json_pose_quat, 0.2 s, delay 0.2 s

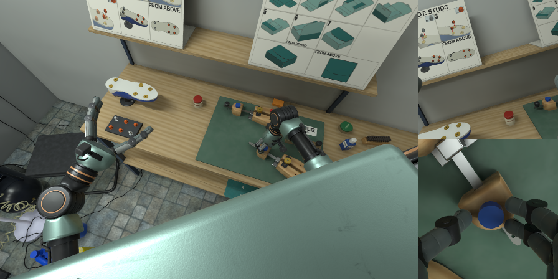R 392 -385 71, 0 0 -100, -9 100 0, 31, tips 0 -25 145, 12 24 146, -12 24 146. L 467 98 428, 71 -70 10, -65 -70 -31, 126, tips 0 75 145, 12 -74 147, -12 -74 147. Base. Camera 113 -22 863, 44 -15 -88, -33 -95 0
{"right": {"position": [0.392, -0.385, 0.071], "rotation": [0.001, 0.043, -0.999, -0.001], "gripper": 0.031, "thumb": [0.000, -0.025, 0.145], "index": [0.012, 0.024, 0.146], "middle": [-0.012, 0.024, 0.146]}, "left": {"position": [0.467, 0.098, 0.428], "rotation": [0.172, 0.572, -0.348, 0.723], "gripper": 0.126, "thumb": [0.000, 0.075, 0.145], "index": [0.012, -0.074, 0.147], "middle": [-0.012, -0.074, 0.147]}, "base": [0.000, 0.000, 0.000]}

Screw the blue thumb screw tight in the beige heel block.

{"right": {"position": [0.393, -0.384, 0.071], "rotation": [0.002, 0.419, -0.908, -0.001], "gripper": 0.021, "thumb": [0.000, -0.021, 0.145], "index": [0.012, 0.016, 0.146], "middle": [-0.012, 0.016, 0.146]}, "left": {"position": [0.467, 0.098, 0.427]}}
